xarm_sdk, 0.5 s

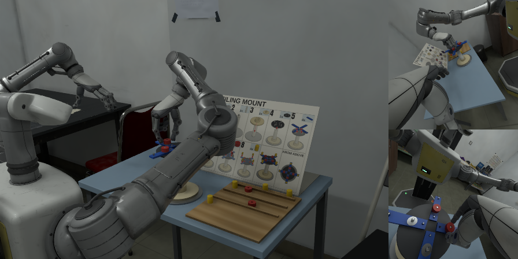R 555 78 188, 1 1 -100, -91 42 0, 13, tips 15 30 134, 16 72 135, 7 47 80, -11 43 71. L 509 449 234, 0 0 -100, -36 93 0, 104, tips 6 35 118, 25 -136 118, 7 -137 118, -12 -138 114. Base. Camera -252 -830 611, 68 66 -31, 68 -73 -5
right.set_servo_cartesian([555.0, 78.0, 188.4, -179.8, 0.6, -114.5])
right.set_gripper_position(108)
right.move_thumb(15.2, 30.1, 134.0)
right.move_index(16.2, 71.6, 135.2)
right.move_middle(7.1, 47.3, 79.7)
right.move_ring(-10.8, 43.1, 71.3)
left.set_servo_cartesian([509.5, 449.1, 234.3, -179.9, -0.2, -159.0])
left.set_gripper_position(850)
left.move_thumb(6.1, 35.2, 117.5)
left.move_index(24.5, -136.1, 117.9)
left.move_middle(6.7, -136.8, 118.3)
left.move_ring(-11.6, -137.6, 114.0)
base.move(0.0, 0.0, 0.0)

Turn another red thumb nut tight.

right.set_servo_cartesian([554.5, 76.6, 187.7, -180.0, -0.3, -110.5])
right.set_gripper_position(60)
right.move_thumb(15.4, 34.2, 133.9)
right.move_index(17.2, 66.7, 134.6)
right.move_middle(7.0, 47.5, 79.9)
right.move_ring(-10.8, 43.1, 71.4)
left.set_servo_cartesian([509.3, 448.2, 234.8, -179.9, -0.2, -159.0])
left.move_thumb(5.8, 35.1, 117.5)
left.move_middle(6.6, -136.9, 118.2)
left.move_ring(-11.6, -137.6, 114.1)
